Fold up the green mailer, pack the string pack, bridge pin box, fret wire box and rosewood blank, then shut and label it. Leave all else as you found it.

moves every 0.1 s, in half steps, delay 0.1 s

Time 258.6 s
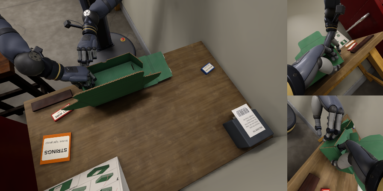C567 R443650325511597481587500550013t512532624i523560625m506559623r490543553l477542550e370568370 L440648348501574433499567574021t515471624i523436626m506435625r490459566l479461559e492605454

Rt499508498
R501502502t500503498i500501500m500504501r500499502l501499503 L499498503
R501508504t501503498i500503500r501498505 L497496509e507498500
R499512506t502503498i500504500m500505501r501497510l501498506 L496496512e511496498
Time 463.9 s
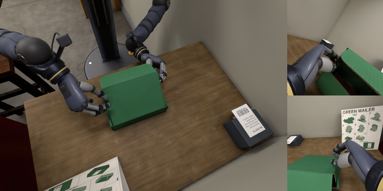C567 R474617294566574513519500402009t515537624i524563625m507559625r490540566l479539559e365600350 L516638325501517401404528504001t514462624i524443626m506448625r490457556l478458551e527638444

R613536488m500501501l500500501
R605546493m500501500e595516490
R583548496 Lt500486495
R549542500i500499500
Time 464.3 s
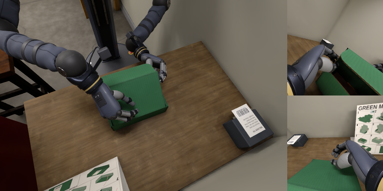C567 R495624292565575514521500402011t515534624i524560625m507559625r490540566l479539560e386602346 L516638325501517401404528504001t514462624i524444626m506448625r490457556l478458551e527638444

R518534505499500498500
R500528510
R493526517 Lt500487495i498512495m499505497
R494518519 Lt500494498i499505498m500502499
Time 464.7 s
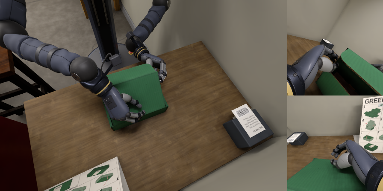C567 R499631293565574514522500402011t515534624i524560625m507559625r490540566l478539560e391605347 L516638325501517401404528504001t514462624i524444626m506448625r490457556l478458551e527638444

R491512516 Lt500501500i500499500m500499500
R495506511 L502506499t500502500i499498500m500498500
Lt499503500i500497500m500496500
R499504503t498496501 L506502498t499504500i500496500m500495500
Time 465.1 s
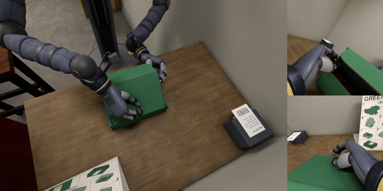C567 R498632296566574514521499402007t517537624i524560625m507559625r490540566l478539560e389607349 L516638325501517402404528504005t515464624i524442626m506447625r490457556l478458551e527638444

L507500500t500509500i500491500m500488500r500501502l500501501
Rt497495501 L507500500t500510500i500491499m500487500r500502506l501502505
Rt497494501 L506500501t501509500r500501505l500501503
L503498505t501504500i500497500r500501503l501502505
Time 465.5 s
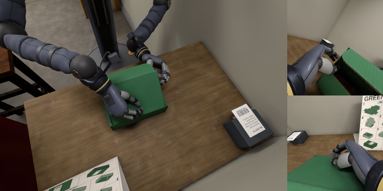C567 R498632296566574514521499402008t517537624i524560625m507559625r490540566l478539560e389607349 L517639325501518402404529505024t514473624i524433625m506434625r490459560l479460554e527638444

Rt496493501 L499496513503500501500r500500502l500501504
L494490533511502502500r500500502e514498527
Rt496495501 L491482557518502505500t500498500i500502500m500501500r500501505l500500503e519496545
L491476564519502504500t500489500i500510500m500509500e519496548
